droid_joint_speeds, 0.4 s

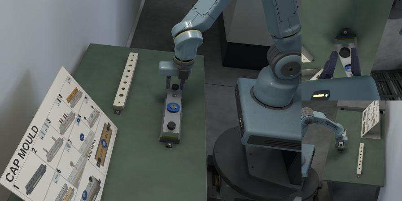R joints -3 21 23 122 -25 45 -74, 434 149 74, 0 0 -100, -99 -12 0, 36. Torso joints 295. Camera 470 983 724, 6 -75 -66, -99 -12 5

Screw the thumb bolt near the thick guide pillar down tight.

[0.44, 0.08, 0.46, -0.02, -0.33, 0.08, -1.78, 0.50, 0.000]
